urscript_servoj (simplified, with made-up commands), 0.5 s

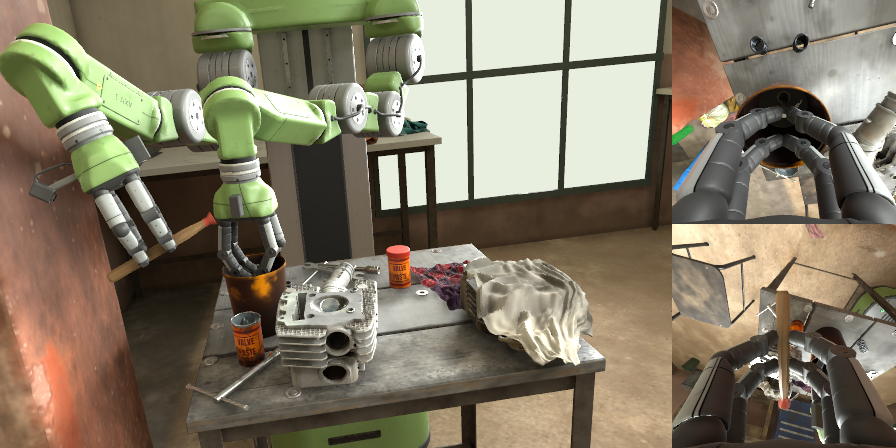R joints 16 54 37 24 82 -147 -142, 685 -275 196, 11 35 -93, -96 -21 -19, 7, tips 19 -12 146, 18 11 146, -18 11 145, -18 -12 145. L joints -37 48 40 14 46 -129 -20, 565 -162 100, 0 0 -100, 23 97 0, 0, tips 19 7 146, 18 -8 146, -18 -6 146, -18 4 146. Torso joints 513. Base. Camera 1329 -97 398, -95 9 -29, 12 99 -9
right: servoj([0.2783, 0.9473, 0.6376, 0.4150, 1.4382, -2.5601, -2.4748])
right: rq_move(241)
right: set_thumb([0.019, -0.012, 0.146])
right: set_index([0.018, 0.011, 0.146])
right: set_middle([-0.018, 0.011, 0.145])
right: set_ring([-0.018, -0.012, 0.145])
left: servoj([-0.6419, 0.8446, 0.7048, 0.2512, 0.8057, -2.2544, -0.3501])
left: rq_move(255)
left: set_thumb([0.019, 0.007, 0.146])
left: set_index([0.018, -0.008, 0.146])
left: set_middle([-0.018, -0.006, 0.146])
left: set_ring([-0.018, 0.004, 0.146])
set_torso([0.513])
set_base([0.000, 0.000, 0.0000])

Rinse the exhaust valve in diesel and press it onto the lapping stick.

right: rq_move(255)
right: set_thumb([0.019, 0.013, 0.132])
right: set_index([0.017, -0.025, 0.122])
right: set_middle([-0.019, -0.023, 0.124])
right: set_ring([-0.019, 0.023, 0.124])
left: servoj([-0.6583, 0.8563, 0.6233, 0.3173, 0.7781, -2.2762, -0.7036])
left: set_thumb([0.019, -0.003, 0.141])
left: set_index([0.018, 0.007, 0.138])
left: set_middle([-0.018, 0.008, 0.139])
left: set_ring([-0.018, -0.011, 0.138])
set_base([0.000, 0.000, 0.0004])
